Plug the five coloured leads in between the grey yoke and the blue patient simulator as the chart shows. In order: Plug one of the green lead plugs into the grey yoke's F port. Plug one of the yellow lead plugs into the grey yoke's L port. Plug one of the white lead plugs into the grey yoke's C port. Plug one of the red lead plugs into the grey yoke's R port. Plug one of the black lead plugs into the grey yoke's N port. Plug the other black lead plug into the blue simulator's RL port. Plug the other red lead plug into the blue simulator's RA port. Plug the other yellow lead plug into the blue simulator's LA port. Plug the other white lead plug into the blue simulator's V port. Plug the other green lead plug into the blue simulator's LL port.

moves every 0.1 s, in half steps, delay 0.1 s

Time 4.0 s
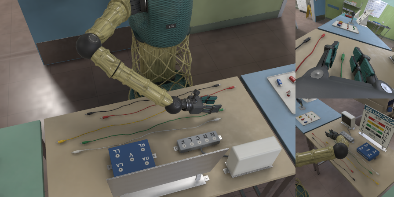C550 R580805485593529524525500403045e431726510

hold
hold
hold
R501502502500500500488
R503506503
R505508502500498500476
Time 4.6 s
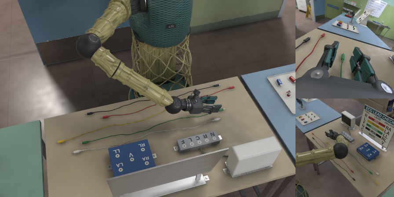C550 R580805485593529524525500403045e431726510

R507508501
R508508503
R508508503
R509508500
R509508500
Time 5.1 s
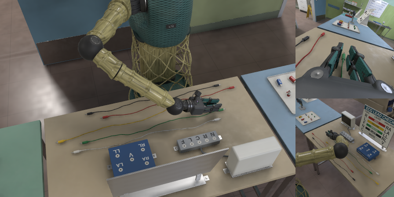C550 R583808485592529524526500403021e434728509

R507508501
R507506501
R507508501
R509508500
R509508500
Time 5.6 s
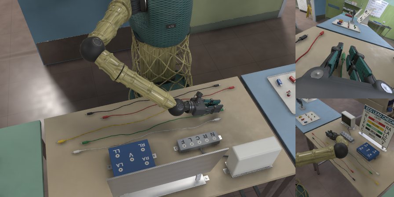C550 R584810485592529524526500403021e436730508

R509506500
R507506501
R507508501
R510508502
R510508502
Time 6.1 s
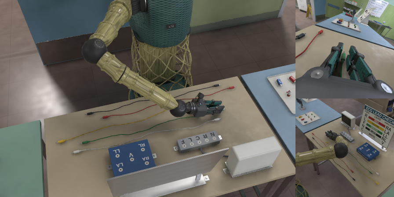C550 R587812485592529524526500403021e438732507

R507508501
R507508501
R507508501
R500500500
R498500501
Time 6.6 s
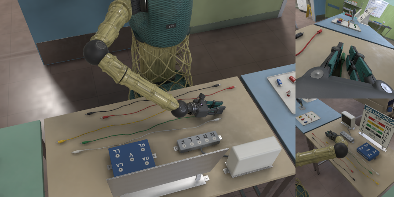C550 R588813485593529524525500403021e438733507

hold
hold
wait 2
R500502500500500500490
R500502500500500500490
R500502500500500500482
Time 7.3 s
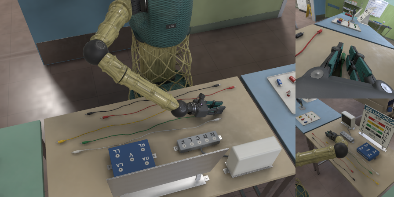C550 R588813486593529524525500403012e438733507

hold
hold
hold
hold
R497482497
R492458493499498503500
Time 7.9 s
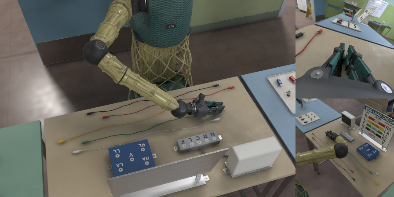C550 R587812485593529524525500403011e438732507

R482432480492492510500e504418514
R473420469481488517500
R464426459474482525500
R462436456470478531500
R464446455469478534500
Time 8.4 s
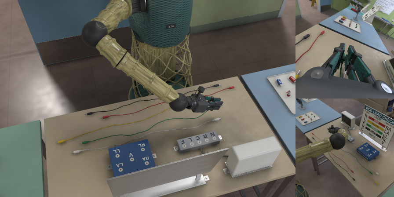C550 R579794477583548529538489408011e444703513

R465456457467478535500
R465462457465476534500
R466468458467476533500
R467474462467476535500
R467478462466478535500
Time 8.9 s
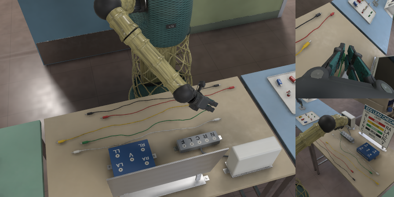C550 R569784465558578525561478424011e461678523

R468480464466478535500
R468482464467478535500
R466488463466476535500e567456537
R466494463465476534500e565462536
R463496462467478533500e567464537
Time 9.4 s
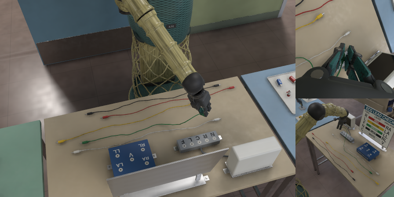C550 R560781455528596506582480446011e478665533

R460498461467478535500e572468538
R459506457466478535500e571474536
R455514454465478534500e572482533
R450526448468478530500
R446538443473480528500
